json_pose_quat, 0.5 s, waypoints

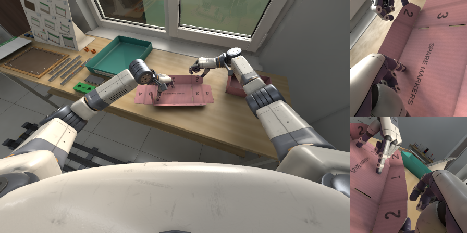R 673 -108 27, 2 53 -85, 2 85 53, 17, tips 17 24 106, 17 69 107, 6 44 74, -10 40 66, -21 39 60. L 558 52 11, 1 1 -100, -75 66 0, 74, tips 15 14 122, 16 -106 124, 6 -43 75, -10 -40 66, -22 -39 59. Base. Head 0 60. Camera 113 1 516, 50 0 -87, 0 -100 0
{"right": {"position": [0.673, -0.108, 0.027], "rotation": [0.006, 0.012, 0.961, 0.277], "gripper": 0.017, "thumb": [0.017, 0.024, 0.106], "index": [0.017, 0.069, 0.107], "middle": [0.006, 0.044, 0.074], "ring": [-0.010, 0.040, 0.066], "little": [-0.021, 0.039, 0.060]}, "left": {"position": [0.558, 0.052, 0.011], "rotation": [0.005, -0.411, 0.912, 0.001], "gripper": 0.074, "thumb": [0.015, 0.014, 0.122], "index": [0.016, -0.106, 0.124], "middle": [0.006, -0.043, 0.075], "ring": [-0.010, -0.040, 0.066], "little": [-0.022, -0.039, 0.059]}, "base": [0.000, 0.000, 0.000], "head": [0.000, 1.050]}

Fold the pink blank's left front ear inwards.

{"right": {"position": [0.630, -0.075, 0.051], "rotation": [0.004, 0.013, 0.961, 0.276], "thumb": [0.017, 0.025, 0.106], "index": [0.017, 0.068, 0.108], "middle": [0.006, 0.044, 0.075], "ring": [-0.010, 0.040, 0.067]}, "left": {"position": [0.557, 0.052, -0.006], "rotation": [0.002, -0.409, 0.912, 0.001], "gripper": 0.059, "thumb": [0.018, 0.002, 0.125], "index": [0.017, -0.106, 0.124], "middle": [0.006, -0.044, 0.074], "little": [-0.021, -0.039, 0.060]}}
